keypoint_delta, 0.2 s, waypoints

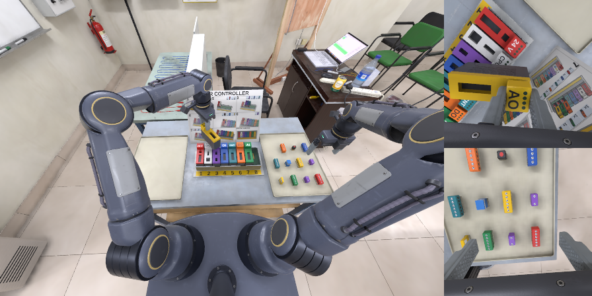R 448 548 372, 0 100 0, 100 0 4, 110. L -81 517 503, -1 100 0, -62 0 79, 29. Base. Head -2 54. Camera 729, 0 81 58, 100 0 0

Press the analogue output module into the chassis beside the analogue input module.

R500500500 L625500485526500480479500520 B500500500
